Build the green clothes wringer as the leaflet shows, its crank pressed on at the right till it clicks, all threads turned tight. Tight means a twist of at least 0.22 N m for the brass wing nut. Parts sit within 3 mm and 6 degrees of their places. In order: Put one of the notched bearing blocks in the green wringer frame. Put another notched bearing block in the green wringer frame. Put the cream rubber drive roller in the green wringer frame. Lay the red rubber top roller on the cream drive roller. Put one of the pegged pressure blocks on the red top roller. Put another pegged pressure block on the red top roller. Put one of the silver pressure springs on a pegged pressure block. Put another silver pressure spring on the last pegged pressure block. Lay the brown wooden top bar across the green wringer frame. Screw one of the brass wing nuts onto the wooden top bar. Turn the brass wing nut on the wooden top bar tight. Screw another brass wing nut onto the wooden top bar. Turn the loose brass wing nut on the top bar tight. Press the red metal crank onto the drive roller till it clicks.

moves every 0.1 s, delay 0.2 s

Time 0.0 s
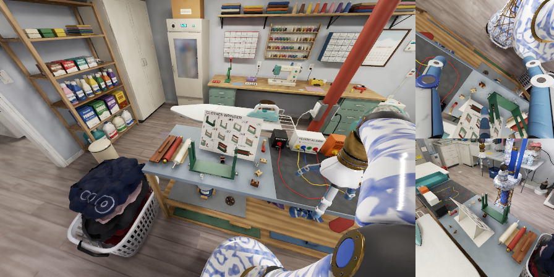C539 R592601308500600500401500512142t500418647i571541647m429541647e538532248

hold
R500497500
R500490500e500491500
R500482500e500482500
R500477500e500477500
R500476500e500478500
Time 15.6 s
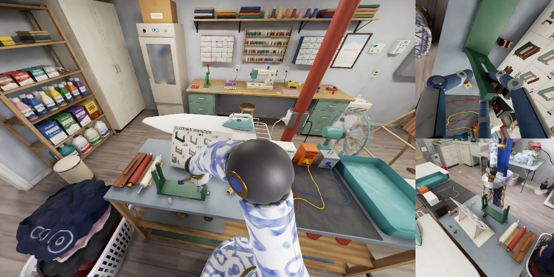C539 R494656355508589544515455588034t500467647i520508651m481509652e517542280

R499515499510500498500e462514485
R500523500506500499500e461520492
R500530500e464524501
R500530500
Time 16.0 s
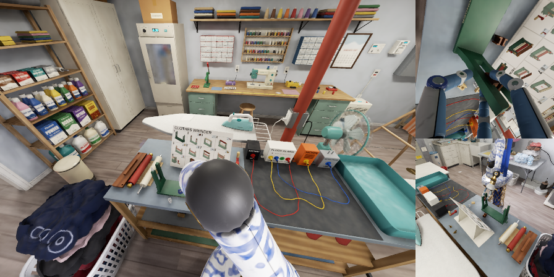C539 R494664355510580560513440579034t500467647i520508651m481509652e500548274

R500524500500500500500
R501517500
R500512500e504504516
R500506500
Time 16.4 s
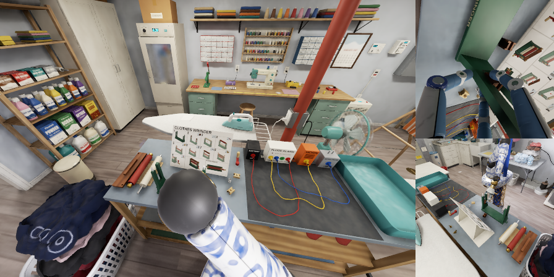C539 R494674355510579560513439578034t500467647i520508651m481509652e494554279

R500502500
hold
hold
Ri508505501m492505501
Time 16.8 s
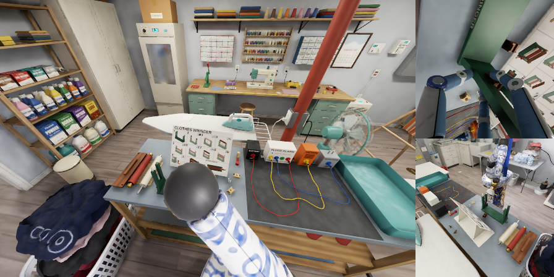C539 R494676355510579560513439578034t500467647i519508651m481509652e495554282

Ri505504499m495504499
Ri505504499m495504499
Ri505504499m495504499
Ri505504499m495504499
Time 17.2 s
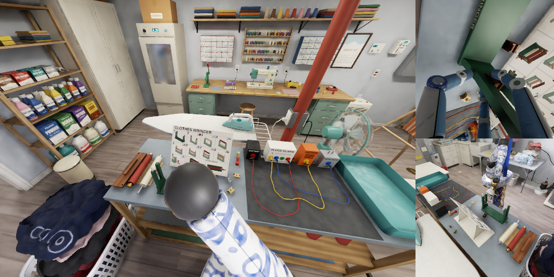C539 R494677355510579560513439578041t500467647i524511651m477512652e495555282

Ri505504499m495504499
Ri505504498m495504498
Ri505504498m495503498
Ri504503498m494503498
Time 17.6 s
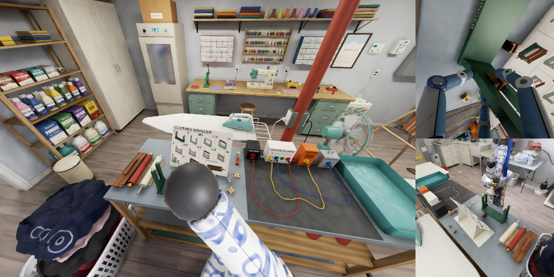C539 R494677355510579560513439578050t500467647i529516650m471516651e495554282

Ri502501498m497501498
Rm500500498
Ri500500499
R500498500i497498500m505498499
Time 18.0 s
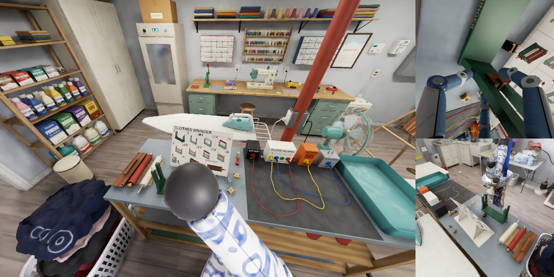C539 R494677355510579560513439578057t500467647i533518647m467519648e495554282

R500489500t500503499i495498499m505497499e507492495
R500477500t500509498i489494497m511493497e514485489
R500463500t500501500i498499500m501499500e522477482
R500457500499500500500t500497501e531474482
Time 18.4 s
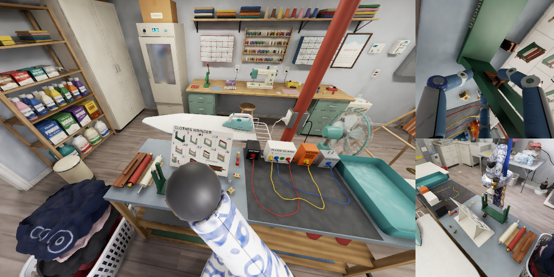C539 R494672355510579560513439578046t500470646i527516646m473515646e498551280

R501462501494501501500
R501472502489501502500
R501477504485500502500
R501478503481500503500
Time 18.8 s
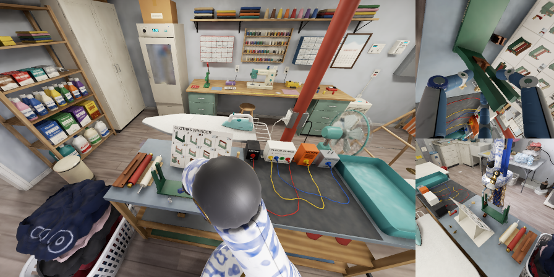C539 R494657355509584554514445582049t500468647i528516647m472516647e513542277

R500479502480500504500
R500479502480500504500
R500476503480499503500
R500473503482499504500
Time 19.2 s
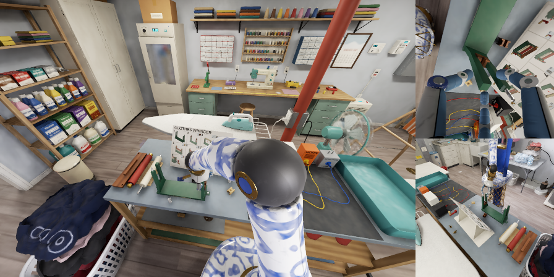C539 R494647355505596527516473595049t500467647i528516647m472516647e526540282

R500468502484500504500
R501466501486500503500
R501471501489500502500
R501480501493500501500
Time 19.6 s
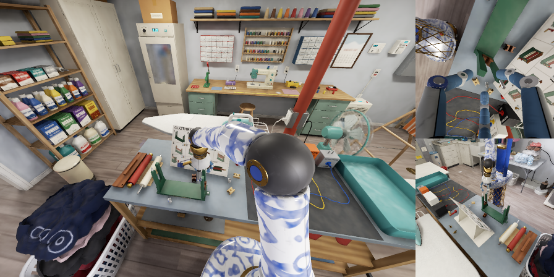C539 R494634355500600506516494599049t500467647i528516647m472516647e530541286

R501490501496500500500
hold
R500500500
hold
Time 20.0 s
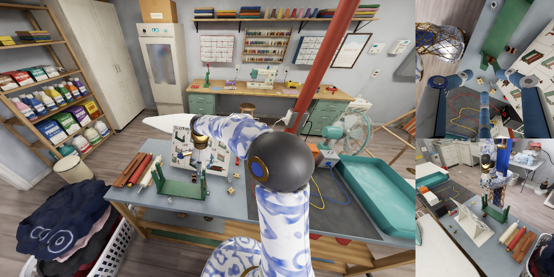C539 R494630355500600501516499599049t500467647i528516647m472516647e531541287

hold
hold
B502501500
B508506500
B516512500
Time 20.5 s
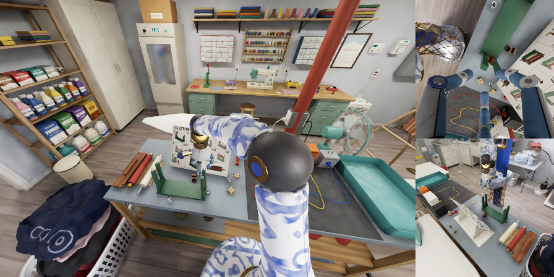C539 R494630355500600501516499599049t500467647i528516647m472516647e531541288

B525518500
B533523500
B539527500
B542530500
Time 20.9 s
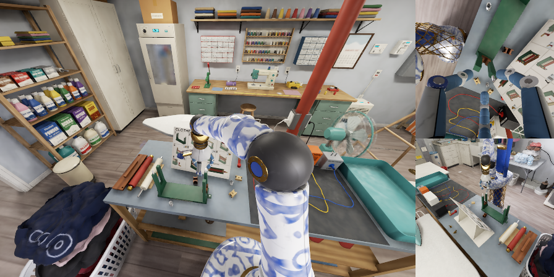C539 R494630355500600501516499599049t500467647i528516647m472516647e531541288

B544531500
B542530500
B540529500
B536526500
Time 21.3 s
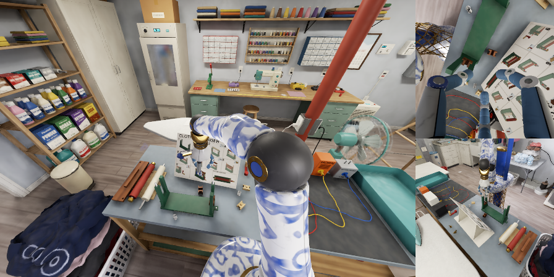C539 R494630355500600501516499599049t500467647i528516647m472516647e531541287

B530521500
B522516500
B514510500
hold
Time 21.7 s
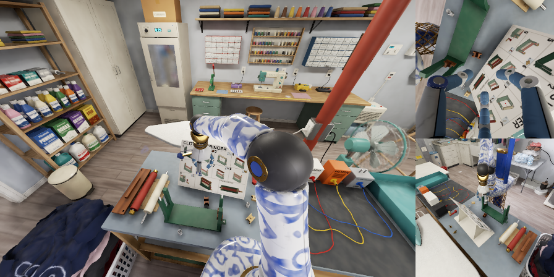C539 R494630355500600501516499599049t500467647i528516647m472516647e531541287

hold
hold
hold
hold
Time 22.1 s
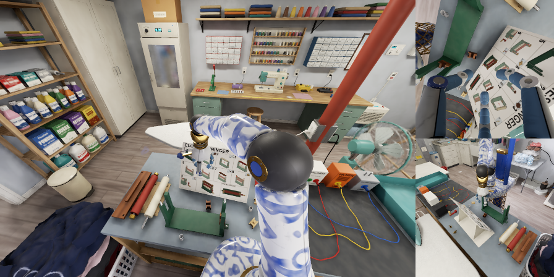C539 R494630355500600501516499599049t500467647i528516647m472516647e531541288

hold
R501504499500491500500t500501500i499500500m501500500
R502510499500479500500i499499500
R503517498500467500500t500507498i492495497m508495497
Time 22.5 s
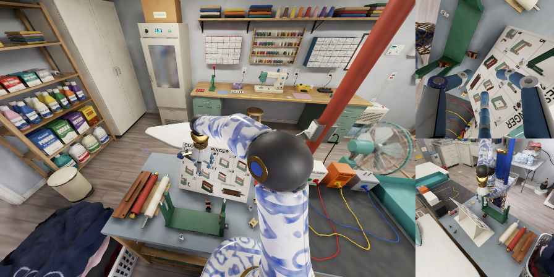C539 R494630355500600501512499599049t500467647i528516647m472516647e531541288

R504521497500458500500t500502500i498499500m502499500
R504525496500451500500t500503499i496498499m504498499
R504527496500446500500t500511496i487493495m513493495
R504527496500445500500t500502500i498499500m502499500
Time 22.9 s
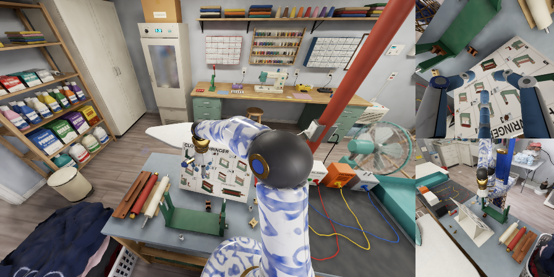C539 R495638354500600501465499594040t500471646i524514646m476514646e533542290

R504527496500445500500t500507498i491495497m509495497
R505526496500445500500t500494503i507504504m493504504
R505527496500445500500i507504503
R504527496500445500500m493504503
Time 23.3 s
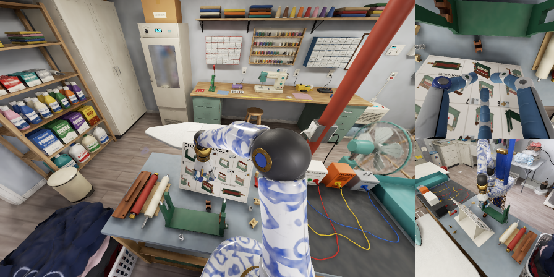C539 R497651353500600500405500532025t500478645i517510644m483510644e536545296

R504527495500445500500
R504527496500445500500
R505527496500445500500
R504527496500445501500
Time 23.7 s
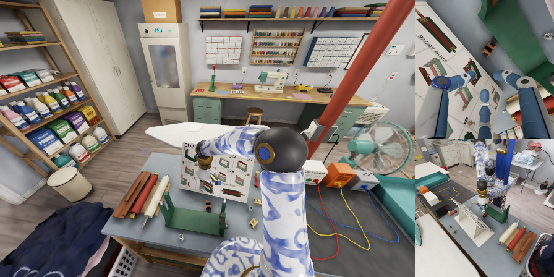C539 R499662351500600500411500455039t500472647i524514647m476514647e540549302

R504526496500446501500
R504524496500449500500
R504522496501454500500
R503517497501465500500
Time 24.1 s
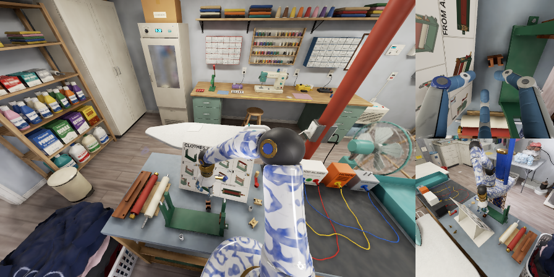C539 R501673350500600500468500405040t500472647i524514647m476514647e546555310

R502512498500476500500
R501506499500488500500
R501502500500496500500
hold
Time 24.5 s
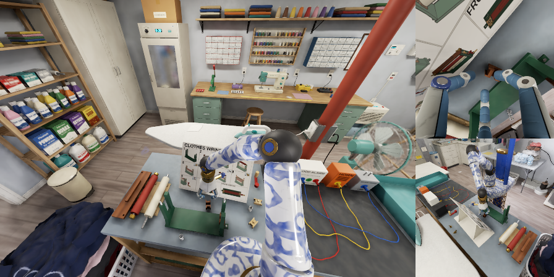C539 R502679349500600500505500400040t500472647i524514647m476514647e548559314

hold
R500509500500500500500
R499518500
R499524500
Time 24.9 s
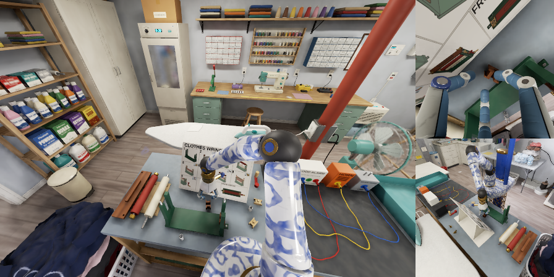C539 R502680349500600500505500400040t500472647i524514647m476514647e548560314

R500525500
R500522500
R500517500
R500509500
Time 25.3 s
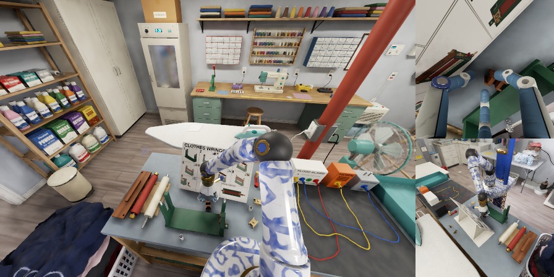C539 R502690349500600500505500400040t500472647i524514647m476514647e545565319

hold
hold
hold
hold
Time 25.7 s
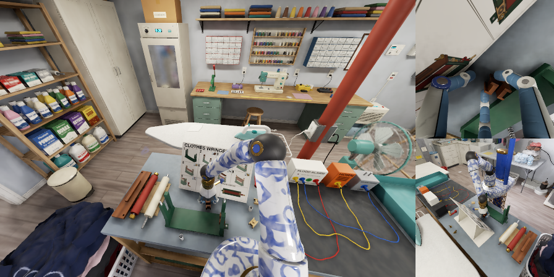C539 R502692349500600500505500400040t500472647i524514647m476514647e544567320

Rt500494500i493496500m507496500
Ri494497501m506497501
Ri494497501m506497501
Ri494497501m506497501
Ri494497501m506497501
Rm506497501
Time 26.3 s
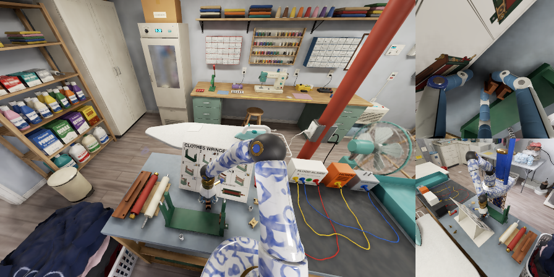C539 R502692349500600500505500400037t500466647i520511649m480511649e544567320

Ri493498501
Ri492498500m509497499
Ri491498499
hold
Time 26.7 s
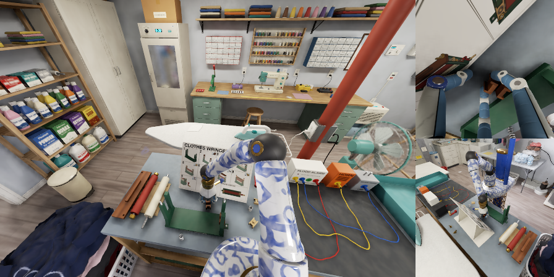C539 R502692349500600500505500400036t500466647i520510651m481510651e544567320

hold
R500491500
R499479500
R493469497
R485464494500502500500
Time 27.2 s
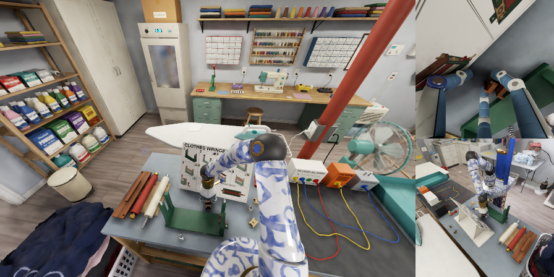C539 R502690349500600500505500400035t500466647i520510652m481509652e546564318

R474459491500504500500
R466455489500504500500
R461452487500504500500
R461452487499504500500
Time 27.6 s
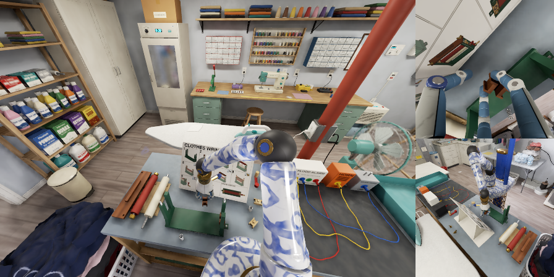C539 R494674346500600501502501400035t500466647i520510652m481509652e543556310

R460452487499504500500
R461453488500504500500
R461452487500504500500
R461453487499504500500
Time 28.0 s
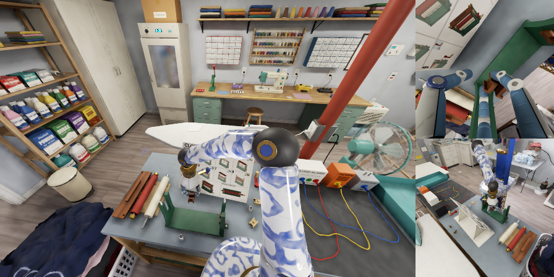C539 R478654340500600501496501400035t500466647i520510652m481509652e537550303

R463459488499504500500
R466468489500504500500
R472484491500503500500
R478499493
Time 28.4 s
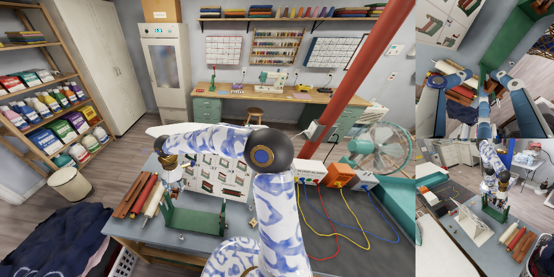C539 R462636335500600501490501400035t500466647i520510652m481509652e530548299

R487512497499501500500
R494517499500502500500
R499512500
R500505500
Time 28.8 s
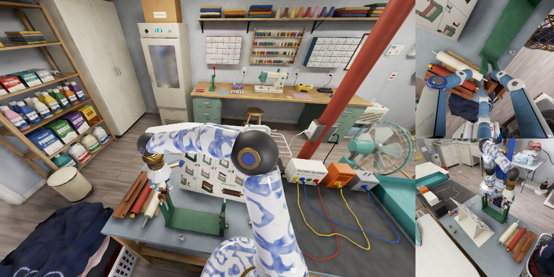C539 R454636332501600500488500401035t500466647i520510652m481509652e525551301

hold
hold
R499504501499498501500
R498508501498497501500
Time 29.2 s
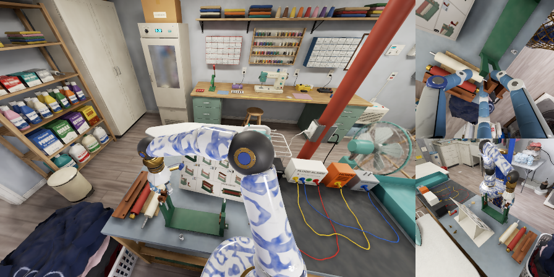C539 R454639332501600501487501401035t500466647i520510652m481509652e525551302

R499510501498497500500
R499509501
R500509500
R500509500
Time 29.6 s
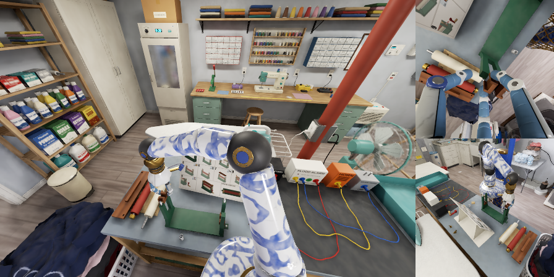C539 R453642333500600499490499401035t500466647i520510652m481509652e524553304

R500506500
hold
hold
hold
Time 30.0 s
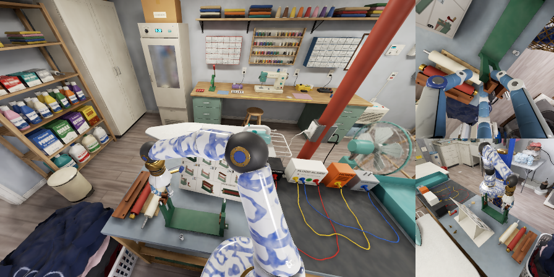C539 R453645333500600498490499400035t500466647i520510652m481509652e524554305

R500504500498500501500
R500510500495500501500
R501513502490500501500
R501513503485500502500
R500513503482500502500
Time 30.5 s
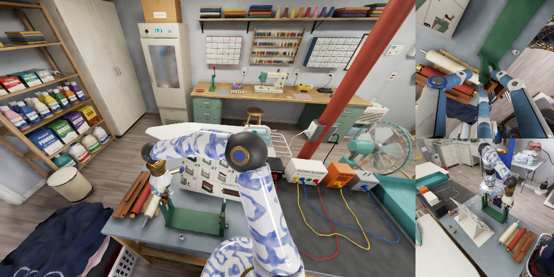C539 R453648333499600491490491401035t500466647i520510652m481508652e524557309

R500514503481500502500
R500515503481500502500
R501515503481500503500
R501514503481500503500
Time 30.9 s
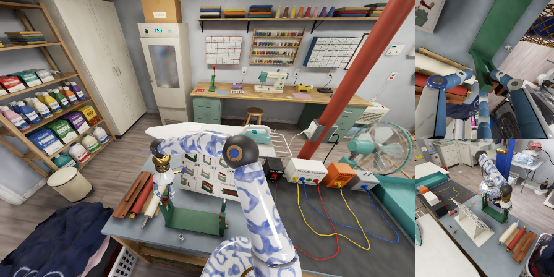C539 R453653333497595469491469406035t500466647i520510652m481508652e524570319

R500514502482500502500
R500514501486500501500
R500516501491500501500
R500523500496501501500
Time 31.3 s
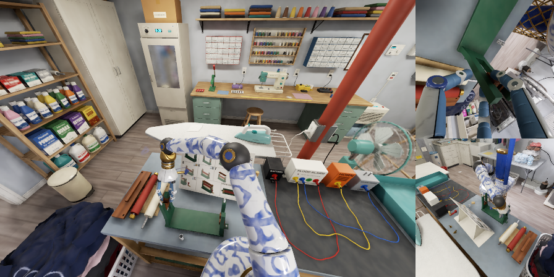C539 R453659333494583445492445417035t500466647i520510652m481508652e523584327

R500531500
R500530500500500500500
R500525500
R501518500
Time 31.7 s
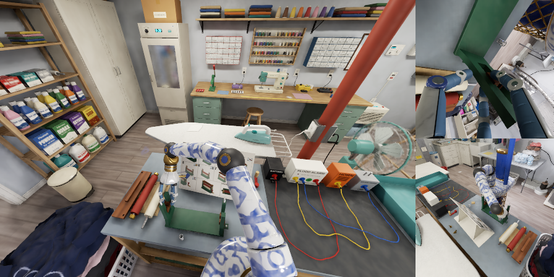C539 R453670334493580440492440421035t500466647i520510652m481508652e521592329

R501513500500500500500
R500507500
hold
hold
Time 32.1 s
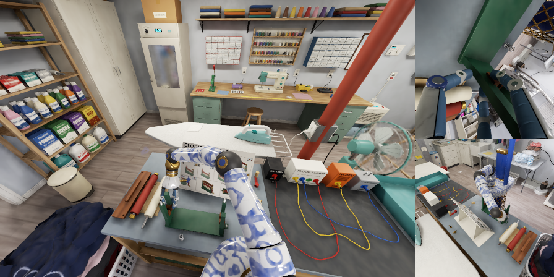C539 R453676334494580440492440421035t500466647i520510652m481508652e521596330

hold
Ri505504499m495504499
hold
Ri505504499m495505499
Ri505504499m495504499
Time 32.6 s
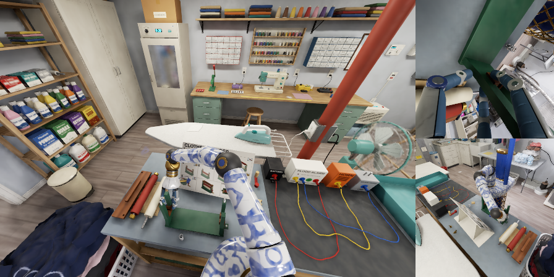C539 R453676334494580440492440420038t500466647i521511652m479509651e521596330

Ri505504499m495504499
Ri505503499m495504499
Ri506503498m495504498
Ri506503498m495504498
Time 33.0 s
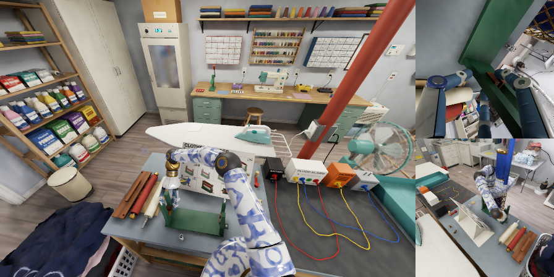C539 R453676334494580440492440420049t500466647i528516650m473515650e521596330

Ri505503498m495503498
Ri501501498m497502498
hold
hold
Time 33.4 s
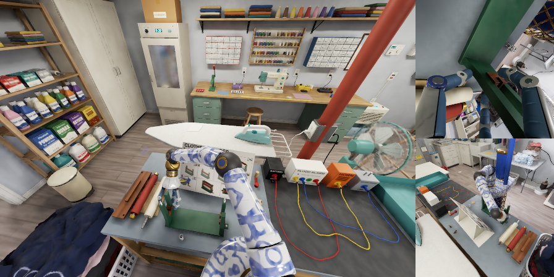C539 R453676334494580440492440421057t500466647i533519647m468519647e521596330

R500487500t500497500
R500474500t500491500i505503500m495503500
R500460499501500500500t500490500i507504500m494504500
R500454499502500500500
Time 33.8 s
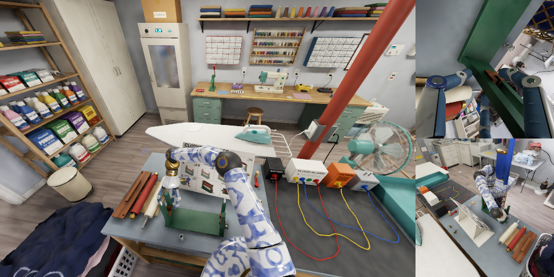C539 R453671334494580440492440420060t500462647i533519647m467519647e521593330

R500460499507500499500
R500472498513500498500
R500477497518500498500m499500500
R500477497520500498500
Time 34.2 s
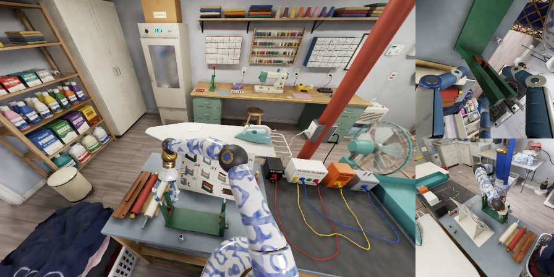C539 R453656333494586449491449415073t500456647i539522647m462523647e523579325

R500477497520500498500
R500478497519500497500
R499479498515504497500
R498481500509509497500
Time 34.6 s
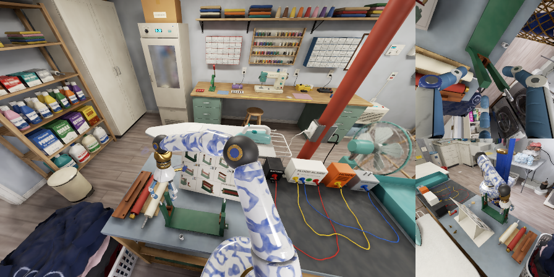C539 R453646333498597478489478403073t500455647i539522647m461522647e525563314

R492483506505515496500
R484486513503522496500
R474498519503530495500
R467511525503537495500
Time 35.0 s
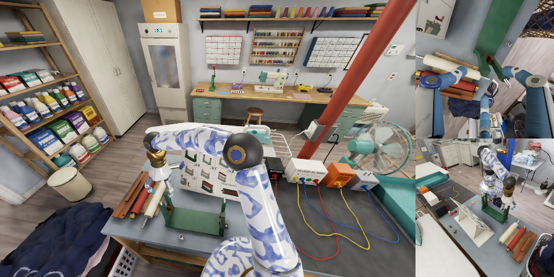C539 R448639337498599486464486408073t500455647i539522647m461522647e521558309

R461524529504544495500
R459533531505550495500
R464543527505551495500
R471549521505549496500
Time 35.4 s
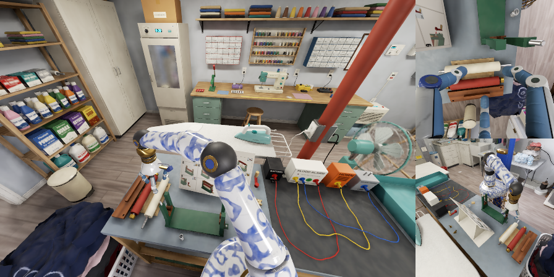C539 R435648347498600491420493441073t500455647i539522647m461522647e504571311

R481548514505544498500
R489542508505537499500
R496533503504528500500
R499523501503518500500
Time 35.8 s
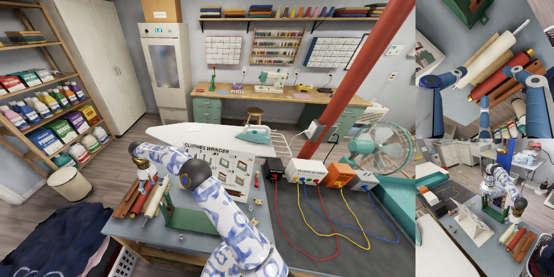C539 R426666353499600498400499499073t500455647i539522647m461522647e492586311

R500512500501509500500
R500504500
hold
hold
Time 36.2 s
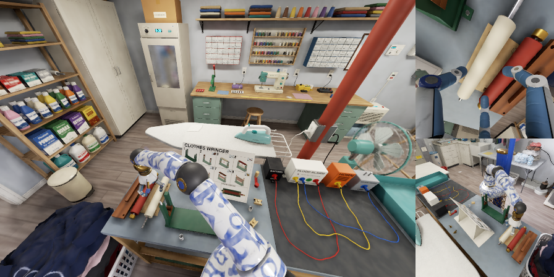C539 R425673354499600500401499516073t500455647i539522647m461522647e491587310

R501511501501500500500
R501523501
R501533501
R501534501
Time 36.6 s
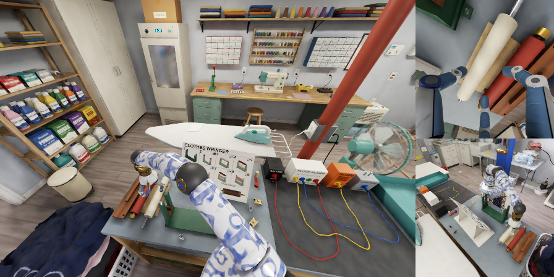C539 R425677354499600500401499516073t500455647i539522647m461522647e490589311

R500529500
R500521500
R500511500
hold
